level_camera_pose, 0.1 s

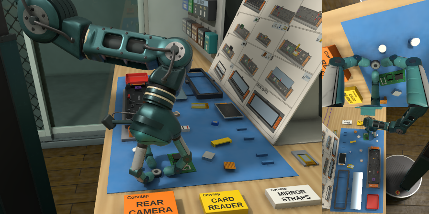R -17 367 474, 0 100 0, 58 0 81, 28, tips 0 -22 137, 20 11 137, -19 11 137. Base. Camera 370, -1 41 91, 100 2 0
R496592369500600500558500581028t500500500i500500500m500500500 B500500500

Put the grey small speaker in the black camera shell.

R496592369500600500558500581017t500506500i495497500m505497500
